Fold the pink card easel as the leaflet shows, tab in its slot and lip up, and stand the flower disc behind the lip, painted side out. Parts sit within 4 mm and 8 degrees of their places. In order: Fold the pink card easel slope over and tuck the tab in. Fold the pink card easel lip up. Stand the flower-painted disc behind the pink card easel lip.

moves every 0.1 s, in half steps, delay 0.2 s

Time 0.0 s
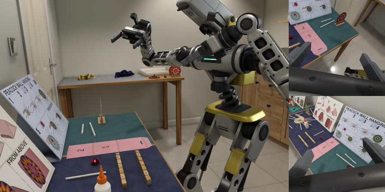C513 R474500535452540422412474541110e509526631 L539516457432552551558496581110e614547412

hold
B505500501
B518500505
B534500509
B545500511
B547501512
B540501510
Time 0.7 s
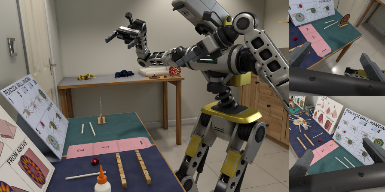C513 R464500525454540421411474539110e496526622 L530516448430552549556496583110e606547405

B527500507
hold
hold
hold
hold
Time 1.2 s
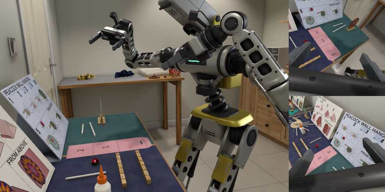C513 R454500515456540420411474537110e484525613 L522516440430552548554496584110e599547399

hold
hold
R501506499 L499504501500502500482
R498542489507494496500 L483528508496510498500
R495580477514490492497 L467552514493518495465
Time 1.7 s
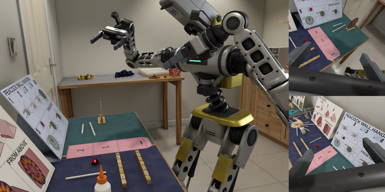C513 R454500515455540420411474537110e484526612 L522516440430552548555496584109e599547399

R492594464516488491500 L461564517492522494500
R490592457516486491500e491500490 L461564517492522497480
R489586453516488491500e470528462 L463562515492522497500
R487582444516488491497 L461562517490524495481
R487580439517488492500 L461564517490524495500
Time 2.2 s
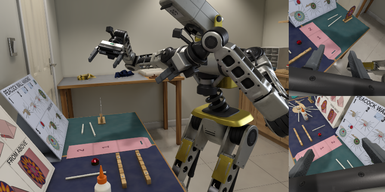C513 R452522506467554422406477524107e482529611 L513531444441558556569499573054e593552402

R487578439517488492500 L463562515492522494482
R486574437516488491500 L463562515493522495500
R486572434516488491497 L463562515492522497491
R484570433517488492500 L464564514490520495500
R484568433517488492500 L466564513492520497495
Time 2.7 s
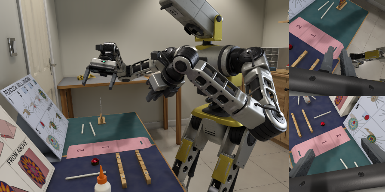C513 R448544489482568429402483509101e472543591 L502549449458565563583501555005e583557406

R484566433516488491500 L466566513492520497500
R483566431516488491497 L467566514492520497500
R482566430516488491500 L468566513493520495500
R482564430516488491500 L468566510493518495500
R482562430517488492500 L473560509493514498500
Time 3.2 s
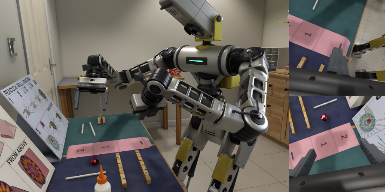C513 R444563470497580440401492494098e467549567 L492567453473572565593501537000e573559411

R482560430516488494497 L478554509493512498500
R481558433514490492500 L480548508496512498500
R481554438513492491500 L483540505496510498500
R486540453509494495500 L487530504496506498500
R491524470506496497500 L493520504497504500500
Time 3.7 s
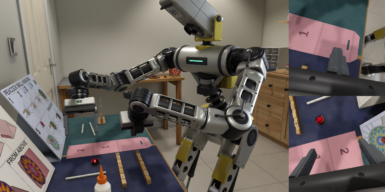C513 R438582449512589455402504481095e469545534 L485584455485576563597500523000e563560418

R493512487
R499502496500500500500 L499502501
R500500500 L500500500500500500500
L500500500e497504506
hold
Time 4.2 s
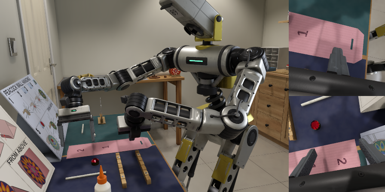C513 R437585445514590458402505479095e471542527 L484586456486577563598500521000e562560419

hold
R494522500 L497524500
R492544500 L497546500
R494546500 L499546501
R497534500 L500534500
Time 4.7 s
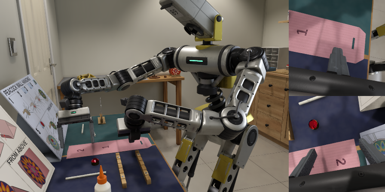C513 R436590445514590458402506479095e472543526 L484591456486577563598500521000e562562420

R500522500 L500524500
R500518500 L500522500
hold
hold
L500522500
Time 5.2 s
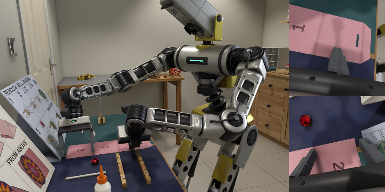C513 R436595445513590458402505479095e473544525 L484595456486576563598501521000e563563421

hold
R500506500
R510508502
R520508504
R520506504 L500522500497500497500
R510500502
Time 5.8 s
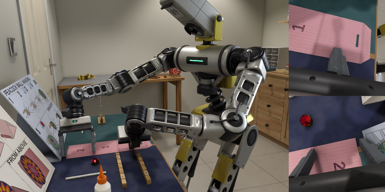C513 R438595445512590457402503480096e472547528 L484595456486576564598501521000e563563421

R508490500
R506484500
R497498497
R490516495
R499516499
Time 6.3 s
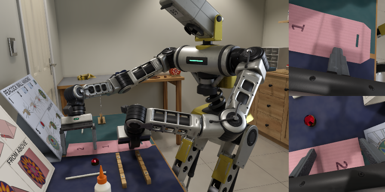C513 R438594445513590458402504479095e472546527 L484595456486576564598501520000e562563421

R511506503
R513500505
R510492502
R510480499
R513472499 L499522499
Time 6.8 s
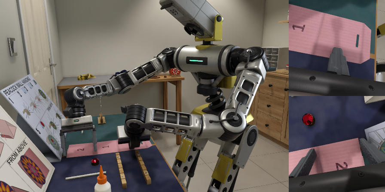C513 R438594446512590457402504480097e472546529 L484595456487576564598500520000e562563421

R517466501503498497500
R522464504507498499500
R529460508511498500500e496494504
R538458511514498501500
R547464516518500502500
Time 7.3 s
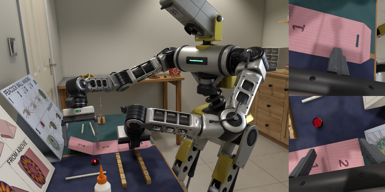C513 R441585446510591460402502480097e470544530 L484595456487576564598500520000e562563421

R550470519518500505500
R552488518518498505500
R550512516517498504500
R542538513511500503500
R528554510507500502500
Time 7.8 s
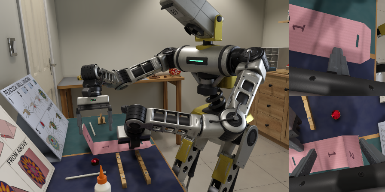C513 R456578451505597476402500479095e469543532 L484595456487576564598501520000e562563421

R518544505
R513522502
R513494502501500499500
R517462504
R528448504
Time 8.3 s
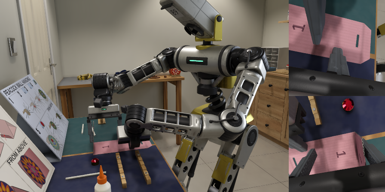C513 R462585453504598480402500479095e470547534 L484595456487576564598500520000e562563421

R539452507
R546460509
R552468509
R556476511e496492504
R560486512e494490505
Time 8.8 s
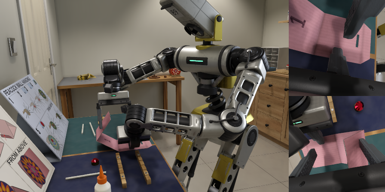C513 R472573455504598479402499479095e469545534 L484595456487576564598501520000e562563421

R562496514e493486507
R563506512e496490504
R560514512
R560522512
R556530511
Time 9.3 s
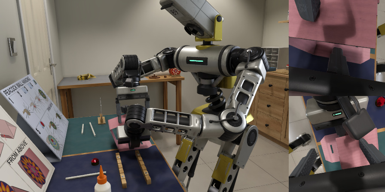C513 R491571459504598479402499480095e468543535 L484595456487576564598501520000e562563421

R552536509
R549538509
R544538509
R537536507
R530532505
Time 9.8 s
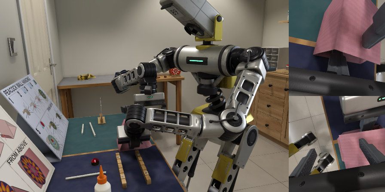C513 R506581462504598480402499479095e471549534 L484595456486576564598501520000e562563421

R517524504
R504518502
R489512497
R478508493
R475506493
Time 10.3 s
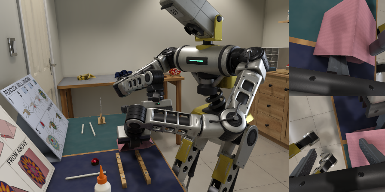C513 R509586463504598480402500479095e472552534 L484595456486576564598501520000e562563421

R479506495
R480506496
R479506495
R479506495
R483508496
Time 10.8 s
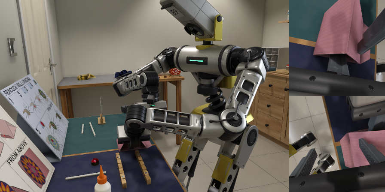C513 R504587462504598479402500479094e471552536 L484595456486576564598501520000e562563421

R490508495499500499500
R493506495496500498470
R502504496489500494500
R510504493483500491460
R519500497478500491468
